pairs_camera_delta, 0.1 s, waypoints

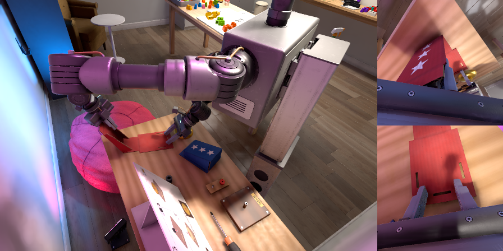R -99 56 1044, -73 59 33, -24 -68 69, 50. L -328 4 951, 35 60 72, 47 -78 42, 3. Base. Camera 789, 6 -72 -69

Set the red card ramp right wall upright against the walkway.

R: position x=+0 y=+5 z=+7 rotation rx=+0.4 ry=+1.0 rz=+0.1 | L: position x=+2 y=-10 z=+7 rotation rx=-9.6 ry=-16.8 rz=-19.4 grip=+37 | base forward=+1 left=+0 turn_left=-0.1
